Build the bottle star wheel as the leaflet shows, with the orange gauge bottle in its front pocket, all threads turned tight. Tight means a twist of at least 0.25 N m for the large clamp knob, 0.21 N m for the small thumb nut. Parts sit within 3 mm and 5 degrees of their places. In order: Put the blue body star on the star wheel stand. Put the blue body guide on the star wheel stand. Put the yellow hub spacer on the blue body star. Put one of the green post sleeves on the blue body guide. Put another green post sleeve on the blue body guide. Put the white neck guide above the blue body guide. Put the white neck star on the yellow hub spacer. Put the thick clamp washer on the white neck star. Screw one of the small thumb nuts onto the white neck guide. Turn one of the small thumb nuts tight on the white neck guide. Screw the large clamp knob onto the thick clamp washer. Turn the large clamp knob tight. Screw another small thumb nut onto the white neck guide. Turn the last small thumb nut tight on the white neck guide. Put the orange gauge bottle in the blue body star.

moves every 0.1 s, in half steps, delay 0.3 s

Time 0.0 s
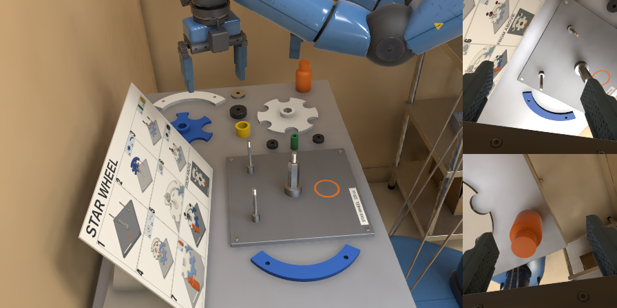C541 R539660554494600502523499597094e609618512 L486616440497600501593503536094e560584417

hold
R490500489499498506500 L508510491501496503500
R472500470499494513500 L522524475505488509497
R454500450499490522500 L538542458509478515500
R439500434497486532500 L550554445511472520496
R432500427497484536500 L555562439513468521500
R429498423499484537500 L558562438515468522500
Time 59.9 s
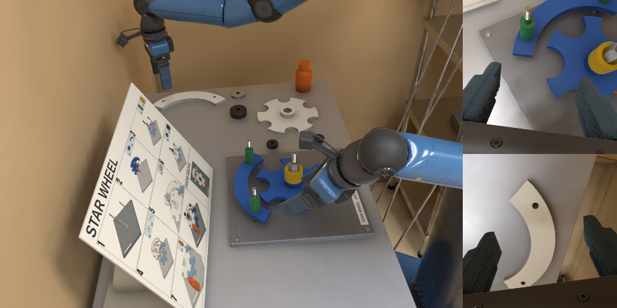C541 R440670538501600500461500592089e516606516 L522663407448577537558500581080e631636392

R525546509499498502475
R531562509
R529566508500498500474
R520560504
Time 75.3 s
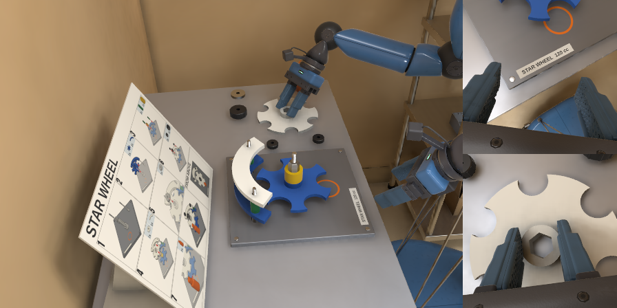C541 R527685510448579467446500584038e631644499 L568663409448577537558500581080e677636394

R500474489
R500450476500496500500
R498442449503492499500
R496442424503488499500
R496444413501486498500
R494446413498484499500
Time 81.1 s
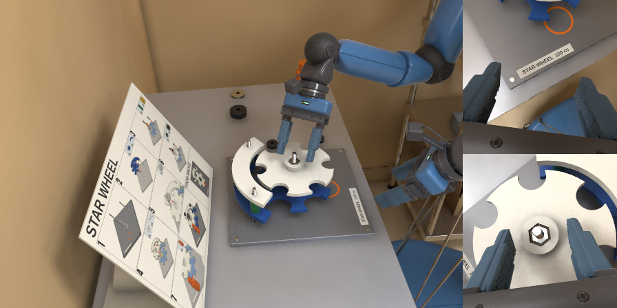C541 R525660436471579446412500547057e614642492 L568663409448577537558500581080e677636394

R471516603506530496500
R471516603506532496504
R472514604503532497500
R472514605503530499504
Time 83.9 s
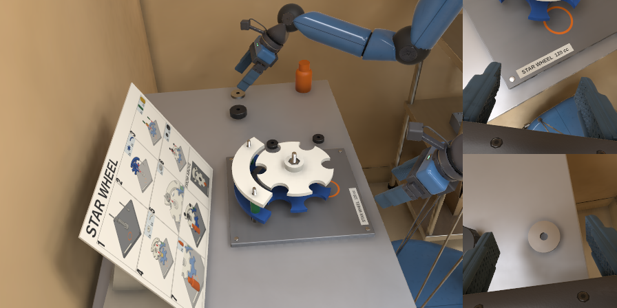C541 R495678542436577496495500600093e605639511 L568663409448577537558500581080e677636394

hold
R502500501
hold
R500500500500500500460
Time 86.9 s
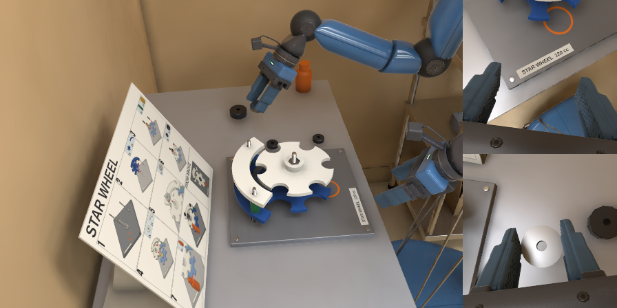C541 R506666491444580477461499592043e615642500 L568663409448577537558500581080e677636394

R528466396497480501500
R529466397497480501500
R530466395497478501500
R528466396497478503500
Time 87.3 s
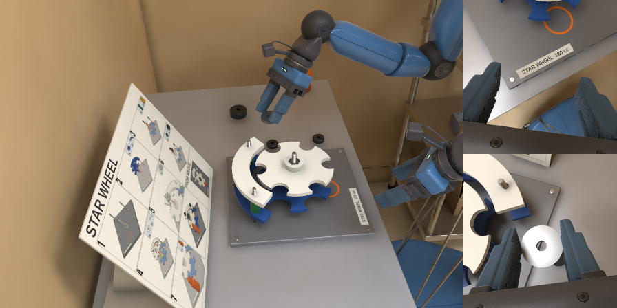C541 R513659468448580468447499585043e616643497 L568663409448577537558500581080e677636394

R526468400497480503500
R526474409497482503500
R519498436497484503500
R510518463497486503500
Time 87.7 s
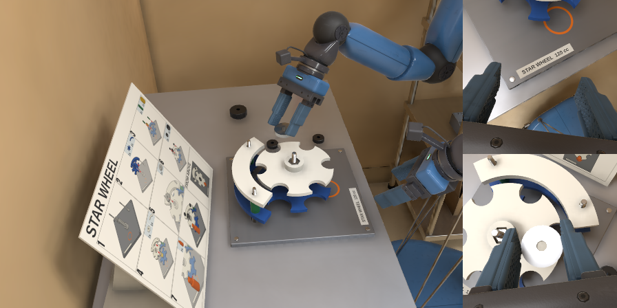C541 R519651445453578459434500575043e614642493 L568663409448577537558500581080e677636394

R505518485
hold
hold
hold
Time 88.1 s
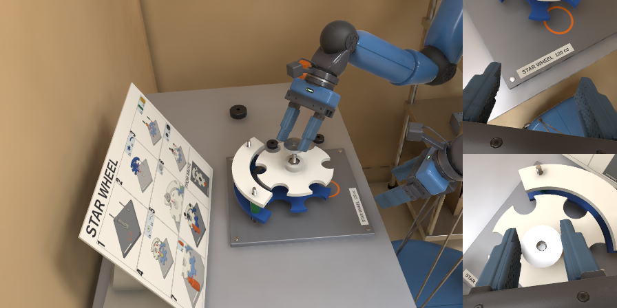C541 R523652432456577453426500568043e614642490 L568663409448577537558500581080e677636394

R500506500500498500500
R499514502
R499514502
R500512500
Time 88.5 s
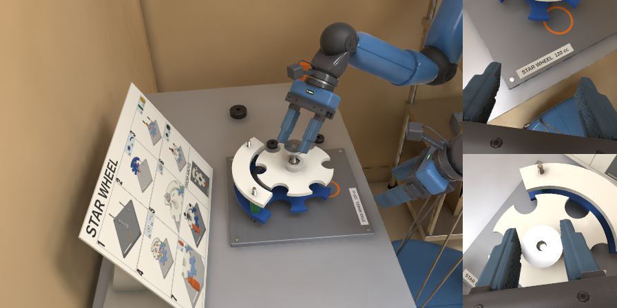C541 R523652432456577453426500567043e614642490 L568663409448577537558500581080e677636394

R500510500
R502510501
R500506500
R500502500
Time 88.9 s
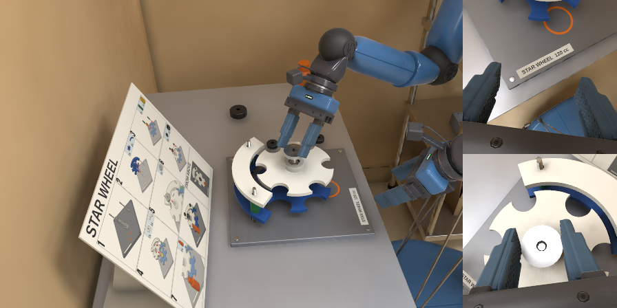C541 R523656432457577452426500567043e615642490 L568663409448577537558500581080e677636394

hold
hold
R500506500
R500516500
R502520501
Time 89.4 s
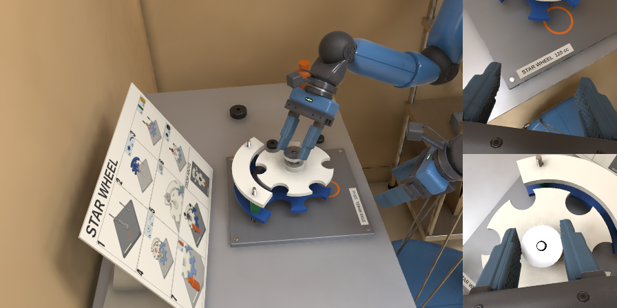C541 R523657432457577452426500567043e616642491 L568663409448577537558500581080e677636394

R502518501
hold
R500502500
hold
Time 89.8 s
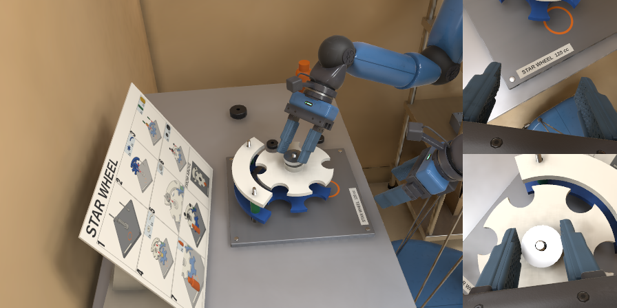C541 R523660432457577452426500567043e617642491 L568663409448577537558500581080e677636394

hold
R500502500500500500515
hold
hold
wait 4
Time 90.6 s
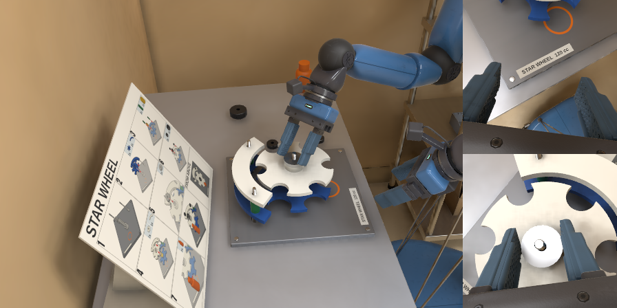C541 R523661432457576452426500567043e617643491 L568663409448577537558500581080e677636394

hold
R513480515502500501500 L495482502496510498500
R527462533507494505500 L488466503493520497500
R531464548523474517503 L466466507490528493500
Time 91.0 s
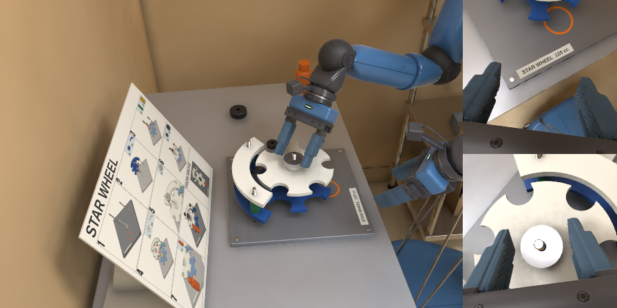C541 R523661432457577452426500567058e617643491 L568663409448577537558500581080e677636394

R529474558539452530505 L444474513488534493500
R521488557549438537500 L430480515490536493500
R514502552554434536507 L426482516492536492500
R512506547557432535500 L425482518494536493500
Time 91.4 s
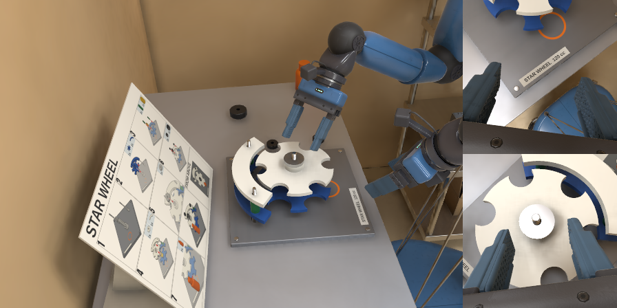C541 R529654442455578457416479550058e622643494 L561656411459581541574503568080e657642392

R512508547557430534503 L426484525495538496500
R512506547557430529500 L426488540497538497500
R512506547558430527500 L429492554499534497500
R512508547557430525500 L437498571501528498500
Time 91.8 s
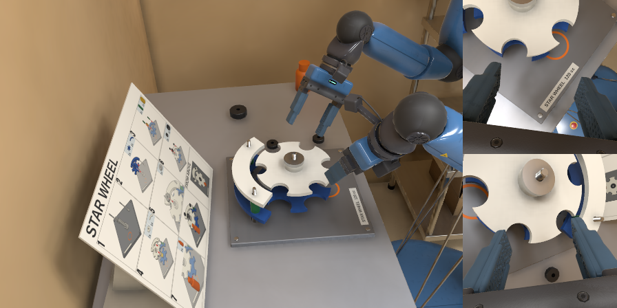C541 R532655452453582466414449495068e626644496 L546653415474585546588502547080e634644391

R512508547558430523505 L445504585503522499500
R512506547558428521500 L459510594504516500500
R512506547559428519500 L469514596504510502500
R513506545561428516500 L472518599504508502500
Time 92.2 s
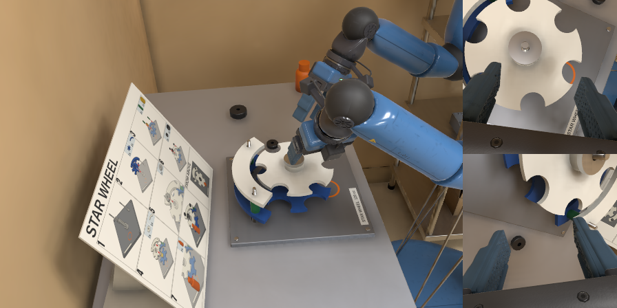C541 R535656462452584477446450432073e630644497 L531652428488586550597500524080e611640392

R513506545560428513505 L474518600506508502500
R512506547561428509500 L472518599506508502500
R512506547562428507500 L473520597506506501500
R511506546561426505500 L477530588506506501500
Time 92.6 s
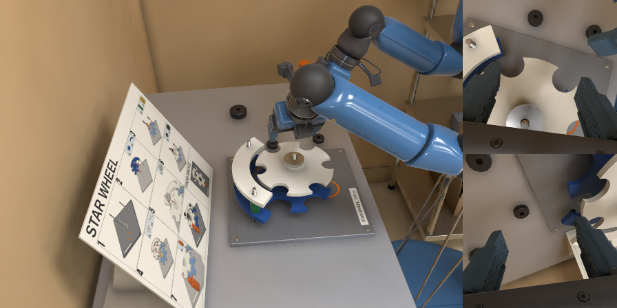C541 R537658473449586489499486401078e635644499 L524655450493584553599499514080e601636399

R512506547560426502505 L482542573506508502500
R512504547561428500500 L490546544506506502500
R513506545562428498503 L495544517504502502500
R513506545563430495500 L499530502
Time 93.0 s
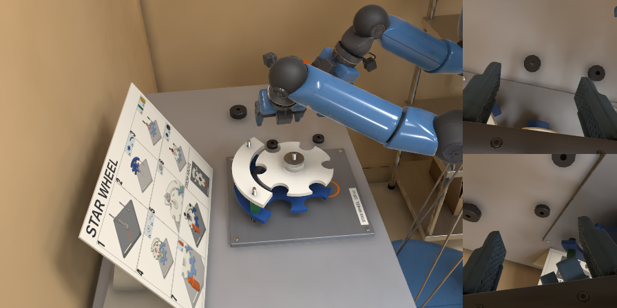C541 R540659483448586500552531420083e640644500 L518661471497582557600499507080e593631408

R512504547564430493500
R512504547563430490500
R512506547564430488505
R512504547563430486500
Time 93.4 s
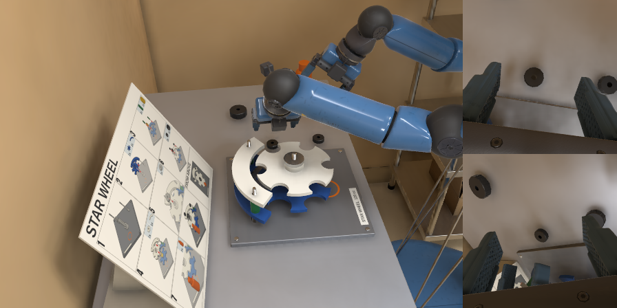C541 R543661494447584512582554480086e645643501 L517668475497581559600500505080e592629410

R513504545564432482500
R512504542561438481500
R510504537554444482503
R509502530543456486500
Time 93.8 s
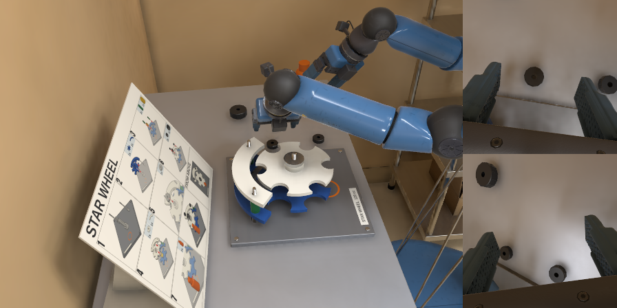C541 R546662505446581523578539549091e651642501 L517668475497581559600500505080e592629410

R506502522531470489500
R503502512516484494500
hold
hold
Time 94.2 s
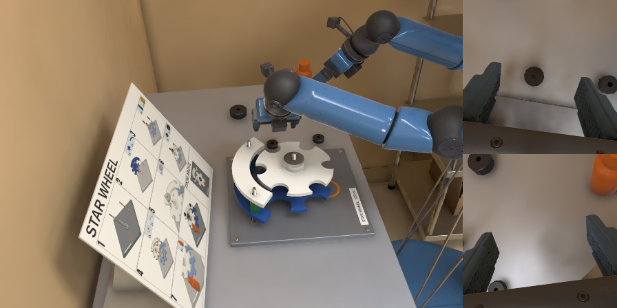C541 R548663512445577532554504584094e656641501 L517668474497581559600500506080e592629410

hold
L499506502491502500497
L500514504483502499491
L499520506474500500500
L499524508466500498485
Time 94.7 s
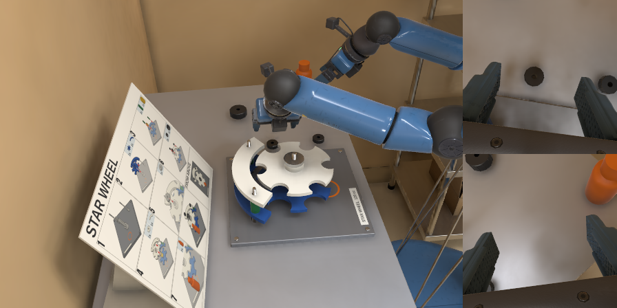C541 R548663513445577533551500586094e657641501 L517668474497581559600500506080e592629410

L499524508464500497500
L497524507463500499479
L498526506463500499500
L499526506463500499480
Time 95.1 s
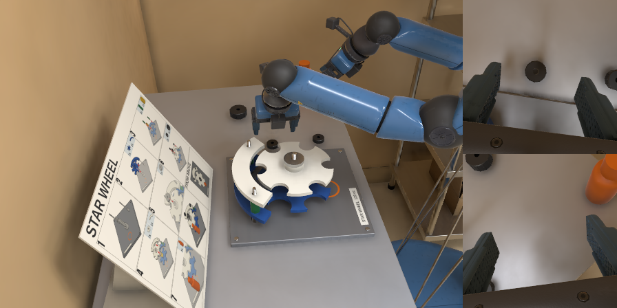C541 R548663513445577533551500586094e657641501 L517673476498591542600500505080e589626415

L499532506466500498500
L498536504472500499500
L499540502482500501500
L499538502491500500500
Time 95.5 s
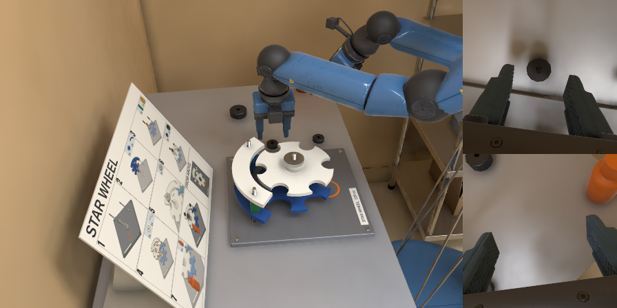C541 R548663513445577533551500586094e657641501 L516679477499599515600500505054e584618425

L500524500
hold
hold
hold
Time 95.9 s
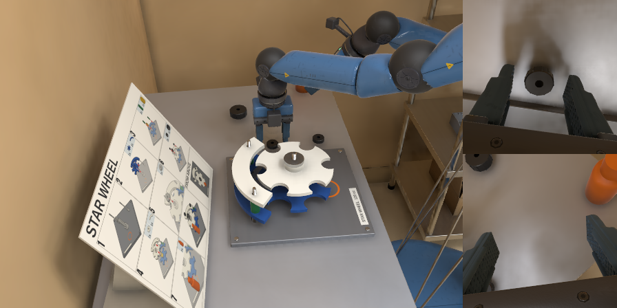C541 R548663513445577533551500586094e657641501 L516688478500600500600500505054e579607433

L500500500500500500460
L500500500500500500460
L500498500500500500460
L501498498500500500460
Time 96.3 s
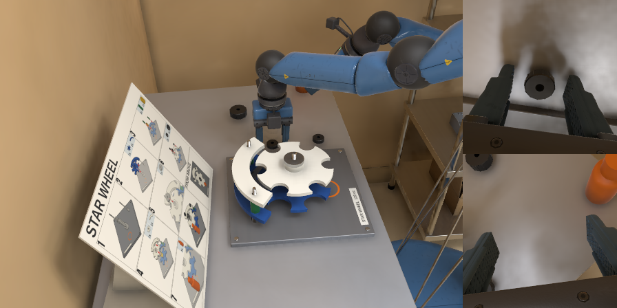C541 R548663513445577533551500586094e657641501 L516689478500600500600500505054e578607434

L501500498500500500464
hold
L500500500
hold
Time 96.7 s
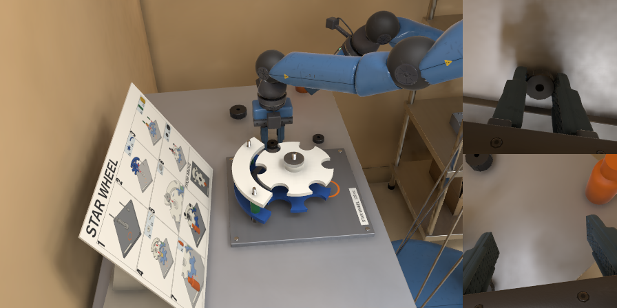C541 R548663513445577533551500586094e657641501 L516688478500600500600500505029e578607433

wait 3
L499472497500496500500
L499442493500490500500
L495426482500478500500
L490420474500464500500
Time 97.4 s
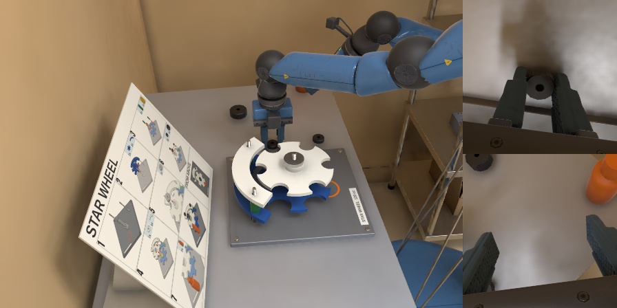C541 R548663513445577533551500586094e657641501 L516688478500600500600500505029e578607434

L487422466501456498500
L484428461501454498500
L478440449498452499500
L472450440498452499500
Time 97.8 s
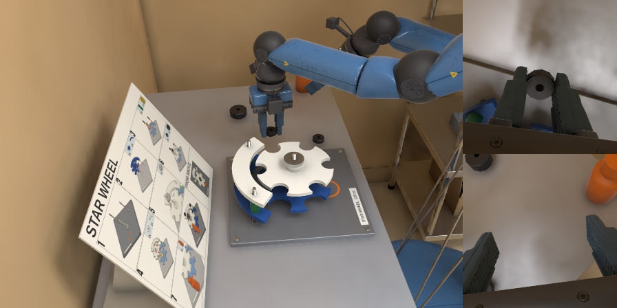C541 R548663513445577533551500586094e657641501 L514673474499600500598501522029e581612429

L468464429500458500500
L467478425500464500500
L475496443500470500500
L482508466500478500500
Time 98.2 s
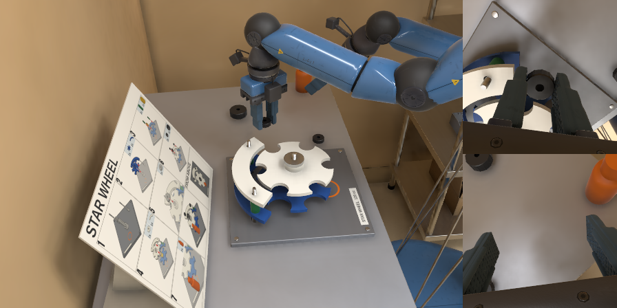C541 R548663513445577533551500586094e657641501 L510659463500600500583500555029e579613424

L492508483
hold
L501500503499498502500
hold
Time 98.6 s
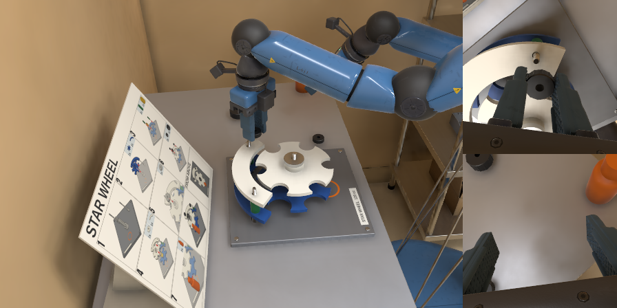C541 R548663513445577533551500586094e657641501 L504658451500600501568499573029e576613419

L502500501500500500500
L499500502
L490504509
L480508515
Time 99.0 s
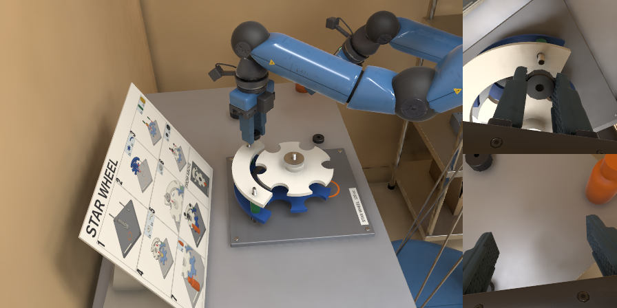C541 R548663513445577533551500586094e657641501 L504658450499600500567500574029e576614418

L485514513
L495518507500500500500
L500518500
L501516498
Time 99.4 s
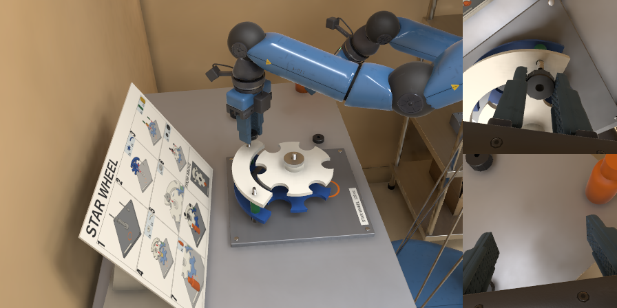C541 R548663513445577533551500586094e657641501 L501659452500600500567500574029e574611420

L501522498
L500522500
hold
hold
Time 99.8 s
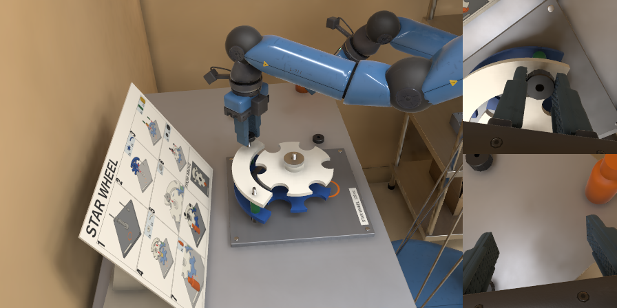C541 R548663513445577533551500586094e657641501 L501662453499600500567500574029e573610420

hold
L502504501500546500500
L502504501500592500500
L502504501500606500500
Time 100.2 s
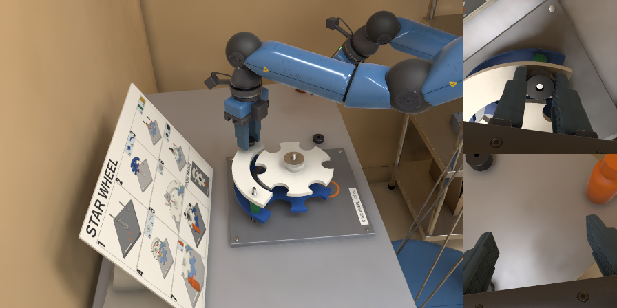C541 R548663513445577533551500586094e657641501 L501665453500600500567500574029e574610420

L500504500500608500500
L500504500500608500500
L500504500500608500500
L500504500499608502500
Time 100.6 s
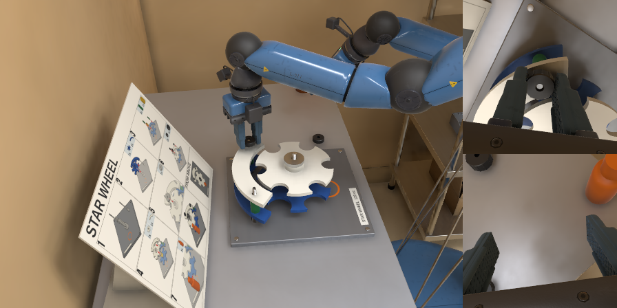C541 R548663513445577533551500586094e657641501 L501665453500600500596500529029e574610420

L500504500499608502500
L500504500499608502500
L500504500499608502500
L500504500500610500500
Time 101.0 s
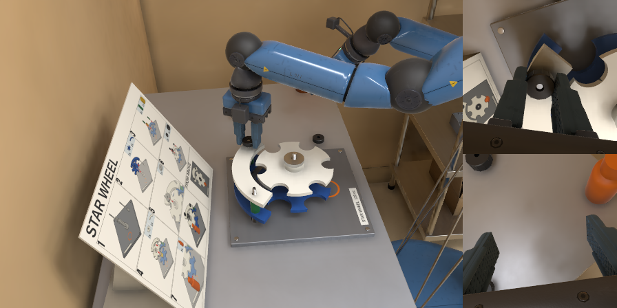C541 R548663513445577533551500586094e657641501 L501665453500600500586500449029e574610420

L499504502500610500500
L499504502499608502500
L499504502500608500500
L499504502500608500500
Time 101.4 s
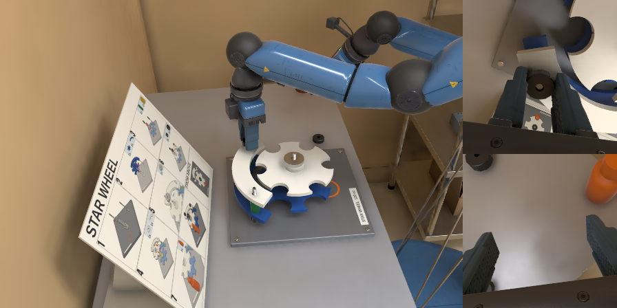C541 R548663513445577533551500586094e657641501 L501665453500600500521500402029e574610420

L499504502499608502500
L499504502500608500500
L499504502500608500500
L499504502499608502500
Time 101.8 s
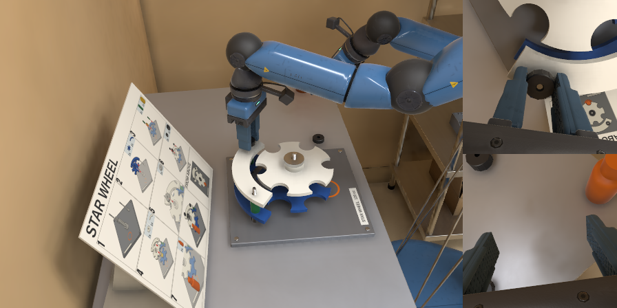C541 R548663513445577533551500586094e657641501 L501665453499600500435500424029e574611420

L499504502499608502500
L501504503500608500500
L501504503499608502500
L501504503501610503500
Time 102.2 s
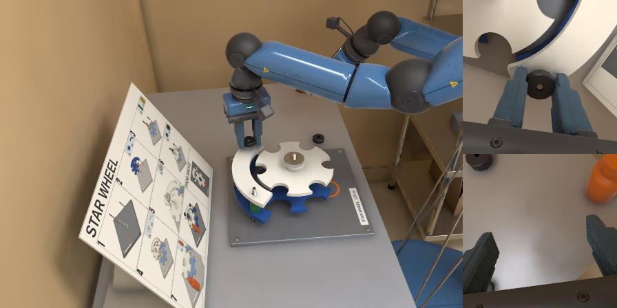C541 R548663513445577533551500586094e657641501 L501665452500600501400500496029e573610420

L501504503502610501500
L501504503500608500500
L501504503500608500513
L501504503502608501500
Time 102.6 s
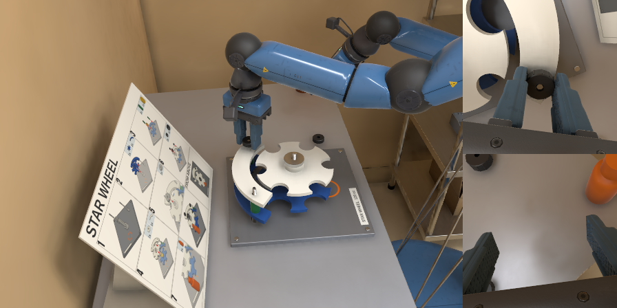C541 R548663513445577533551500586094e657641501 L501665453500600500423500563029e573610420

L502504501502600501500
L500502500500562500500
L500498500500522500500
hold
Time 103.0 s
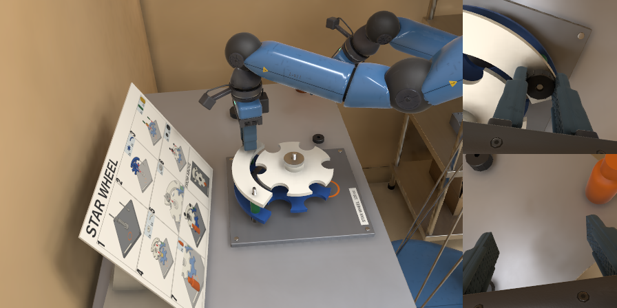C541 R548663513445577533551500586094e657641501 L501665453500600500494500600034e573610420

hold
hold
hold
L500500500500452500500
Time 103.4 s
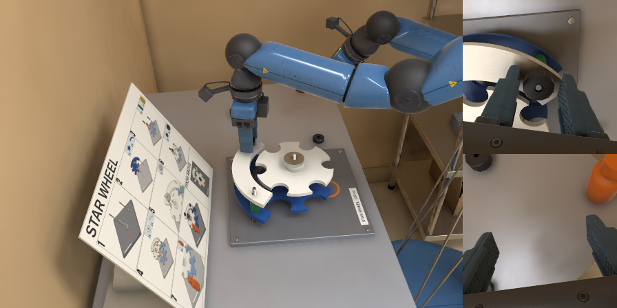C541 R548663513445577533551500586094e657641501 L501665453500600501522499597042e574610420

L500500500500406500500
L500500500498394499500
L500498500498392499500
L500498500500390500500
L500500500500392500500
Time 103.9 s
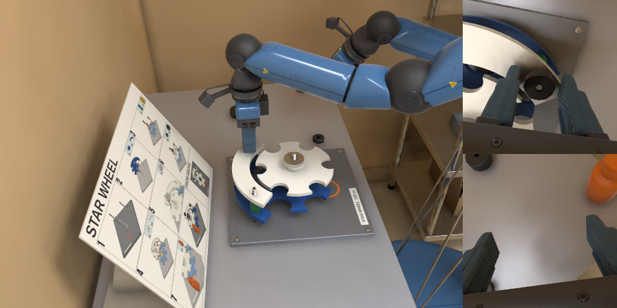C541 R548663513445577533551500586094e657641501 L501665453500600501487499599042e574611420

L500500500500392500500
L500498500500392500500
L502500501501392498500
L502500501501392498500
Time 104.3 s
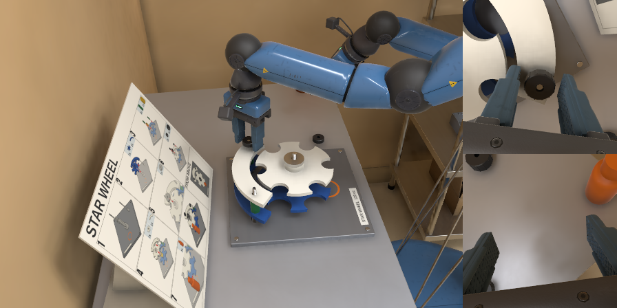C541 R548663513445577533551500586094e657641501 L501665453500600500412500548042e574610420

L500498500498390499500
L500498500498390499500
L500500500500392500500
L501500498500392500500
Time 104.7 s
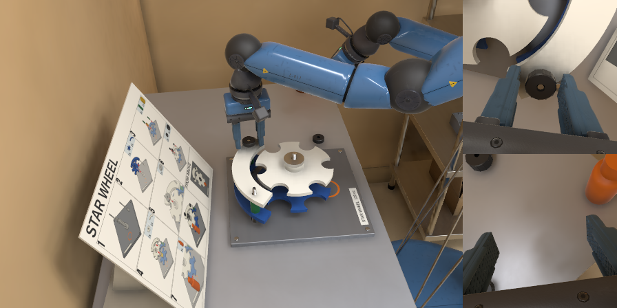C541 R548663513445577533551500586094e657641501 L501665453500600501403501477042e573610420

L501500498500392500500
L500500500500392500500
L500498500501392498500
L500498500501392498500
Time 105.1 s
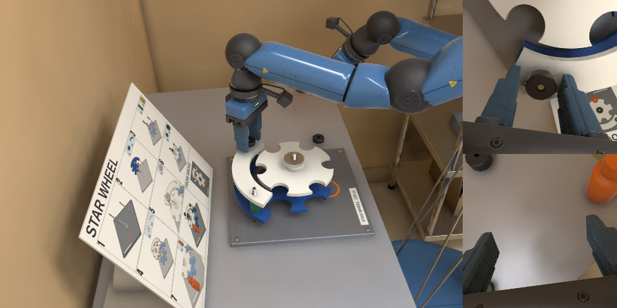C541 R548663513445577533551500586094e657641501 L501665453500600500452500412042e574610420

L500500500500390500500
L500500500500392500500
L502498501500392500500
L500498500500392500500
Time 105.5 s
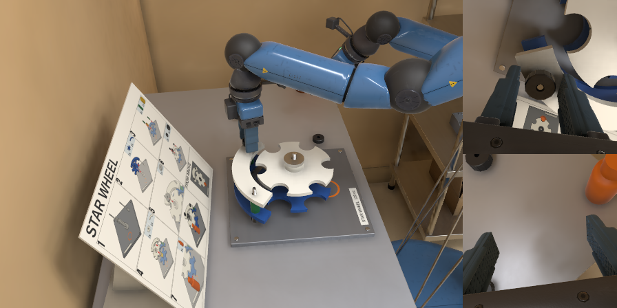C541 R548663513445577533551500586094e657641501 L501665453501600501533501406042e573610420

L500500500500392500500
L500500500500392500500
L500500500501390498500
L500498500501392498460
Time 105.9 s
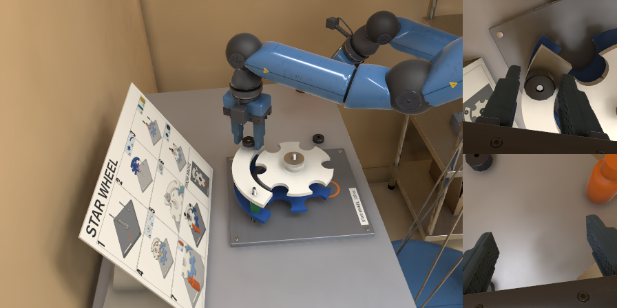C541 R548663513445577533551500586094e657641501 L501665453500600501592500462042e574611420

L500498500498392499460
L502500501498398499460
L502500501500438500467
L502500501500480500500
